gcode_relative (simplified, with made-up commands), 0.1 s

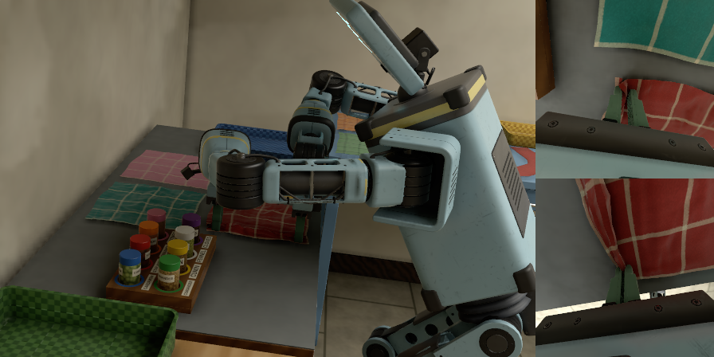R 328 111 13, -1 0 -100, 32 -95 0, 2. L 526 170 13, 1 1 -100, 30 -95 -1, 11. Base. Camera -132 1536 720, 34 -87 -35, -91 -40 11

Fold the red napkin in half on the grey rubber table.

T1 G91 G1 X0.0 Y0.0 Z0.0 A0.0 B0.0 C0.0 S3.4
T2 G91 G1 X-0.5 Y-0.1 Z0.0 A-0.1 B-0.2 C-0.1 S7.8
